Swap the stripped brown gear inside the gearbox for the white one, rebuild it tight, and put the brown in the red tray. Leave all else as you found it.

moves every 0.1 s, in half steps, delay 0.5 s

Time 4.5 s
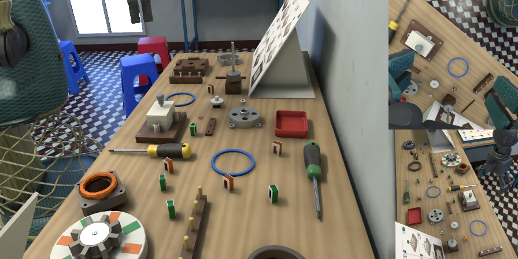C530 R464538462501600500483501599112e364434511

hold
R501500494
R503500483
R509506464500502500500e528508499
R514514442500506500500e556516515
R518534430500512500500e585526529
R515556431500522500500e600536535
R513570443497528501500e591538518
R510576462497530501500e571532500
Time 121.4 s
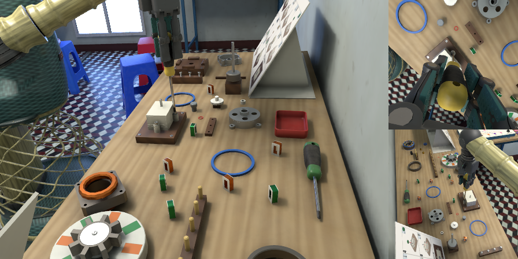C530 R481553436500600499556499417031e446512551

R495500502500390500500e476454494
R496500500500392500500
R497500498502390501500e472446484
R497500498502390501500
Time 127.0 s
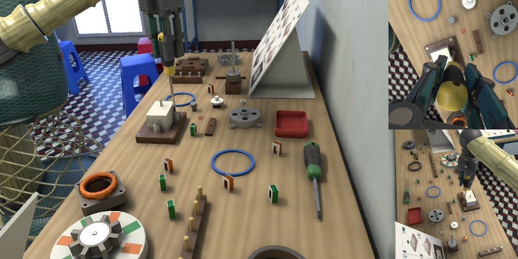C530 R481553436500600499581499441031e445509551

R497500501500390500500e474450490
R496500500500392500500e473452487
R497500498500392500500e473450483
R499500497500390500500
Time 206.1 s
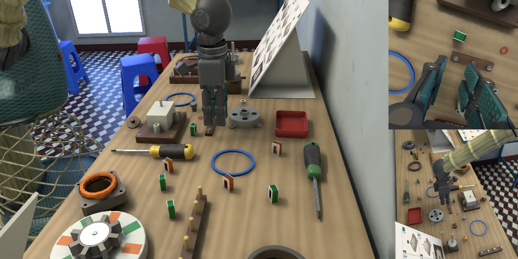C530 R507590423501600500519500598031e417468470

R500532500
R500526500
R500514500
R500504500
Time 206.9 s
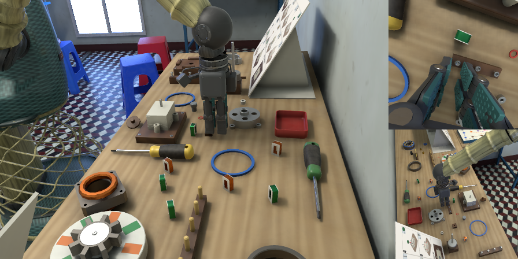C530 R507597422501600500518500598018e420471468

hold
hold
R500498500500500500497
hold
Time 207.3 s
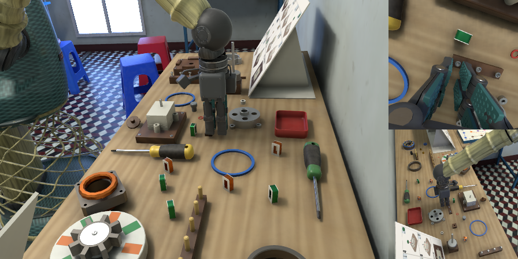C530 R507597422501600500519500598008e420471469

hold
hold
R499486502
R499470502
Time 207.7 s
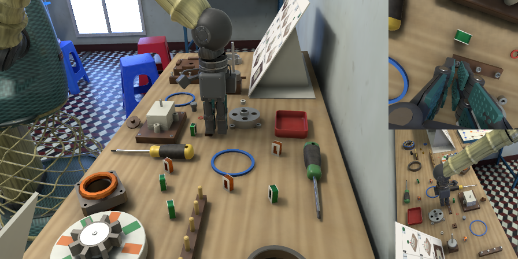C530 R507597422501600500519500598008e420471468

R498444503
R492426507
R475428516
R456442526
R436466538
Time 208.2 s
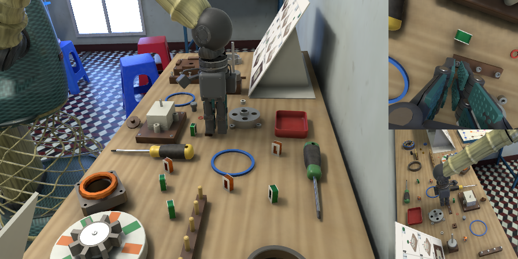C530 R507596422501600500519500598008e419470469

R425484545
R431496542
R446502532
R470512518
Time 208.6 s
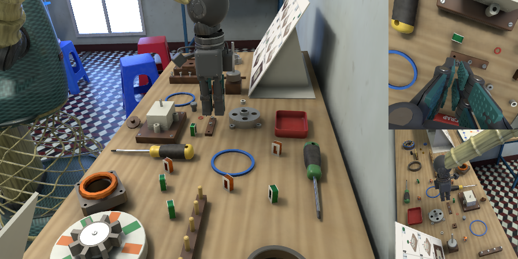C530 R503582425501600500519500598008e410461473

R486516508
R496512503
hold
hold
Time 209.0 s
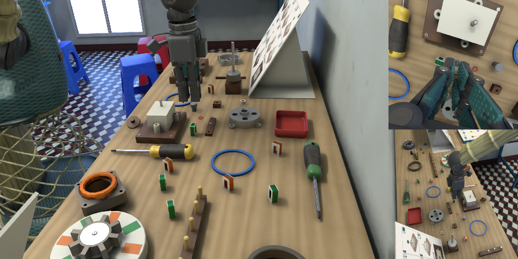C530 R489579433502600500519500598008e400452478

hold
R499508502
R499518502
R499522502
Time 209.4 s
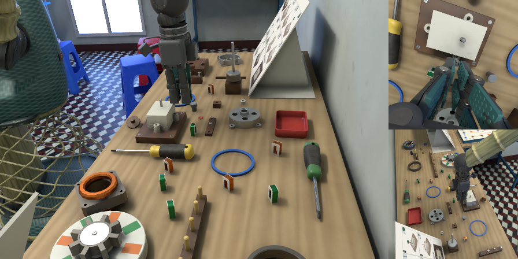C530 R486581434501600500519500598008e400452478

R500522500
R500518500
R499514502
R499510502
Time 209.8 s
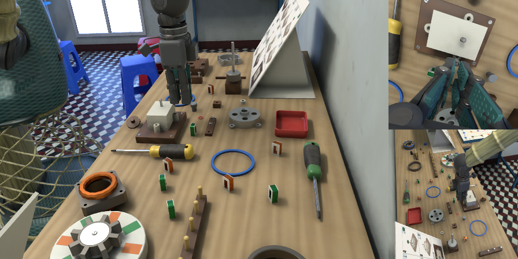C530 R486583435501600500519500598008e401453478

R499508502
R499508502
R499508502
R500504500
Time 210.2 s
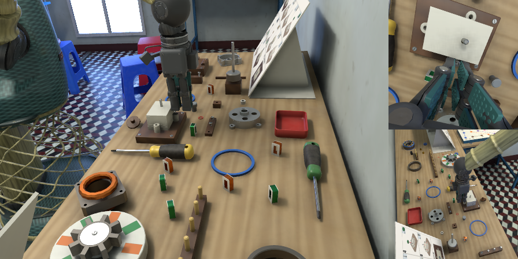C530 R486587434501600500519500598008e403454477

hold
hold
R500500500500500500509
hold
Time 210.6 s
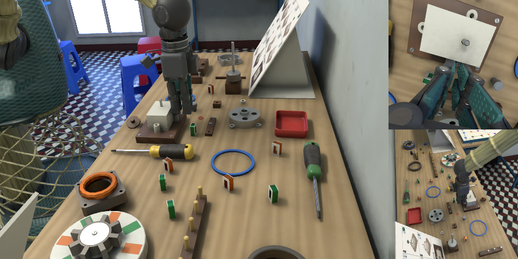C530 R486589435501600500519500598008e404455476

hold
hold
R499496502
R499484502
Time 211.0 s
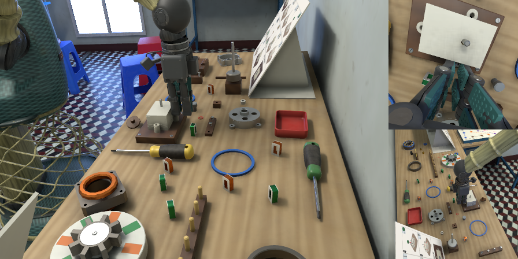C530 R486590435501600500519500598008e404455476

R499470502
R502452501
R505444503500500500513
R524456511
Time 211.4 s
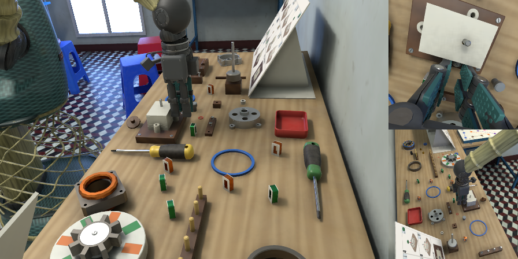C530 R486590435501600500519500598017e404455476

R543478517
R556504522
R558522523
R540540518
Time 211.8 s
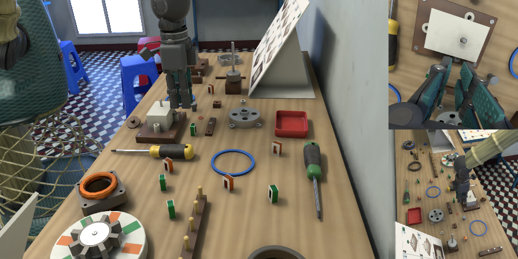C530 R486581435501600500519500598023e400452478

R519552511
R505544503
R500528500
R499510502
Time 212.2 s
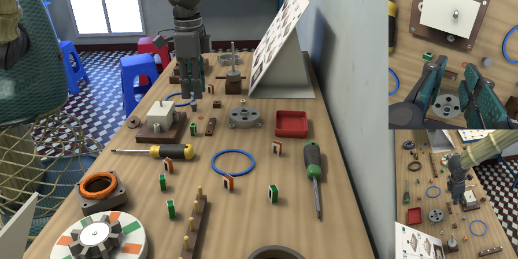C530 R497580439500600500519500598030e407456481

R499502502
hold
hold
R500508500500500500487
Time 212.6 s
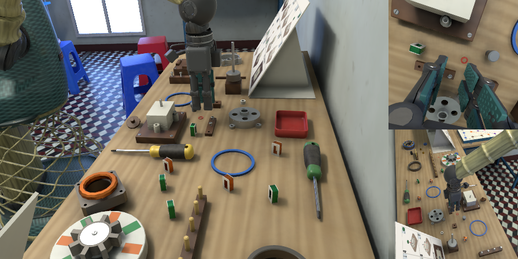C530 R500589440501600500519500598030e412460480

R500516500
R500528500
R500534500e516514500
R500528500e515512502
R500516500
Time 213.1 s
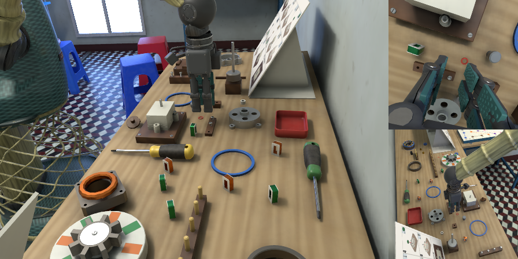C530 R500590440501600500519500598030e412461480

R497506501
hold
hold
R500498500500500500489
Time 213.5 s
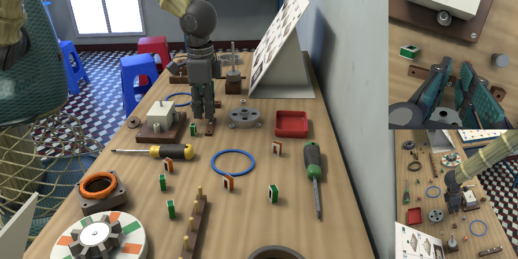C530 R500597440501600500519500598017e416463479

hold
hold
hold
hold
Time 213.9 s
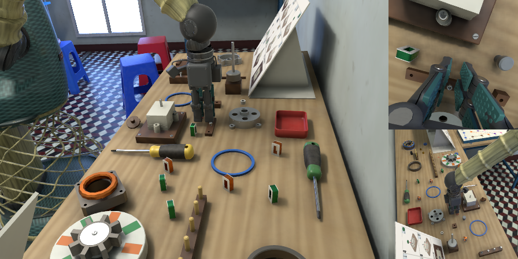C530 R500597440501600500519500598017e416464479

hold
R499488502
R499472502
R499446502
R497428501
R484418500
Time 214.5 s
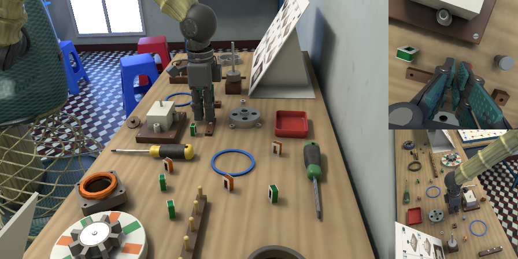C530 R500597440501600500519500598008e416464479

R463424500
R436446501
R412468502
R399486501500500500500
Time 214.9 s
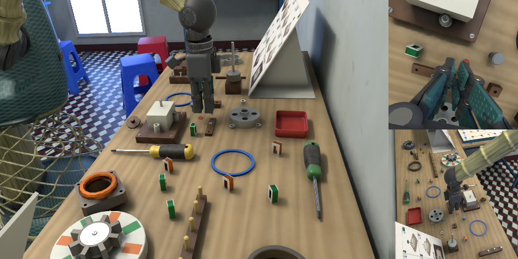C530 R499587440501600500519500598008e411459481

R394496501
R399502501
R409504502
R431516501
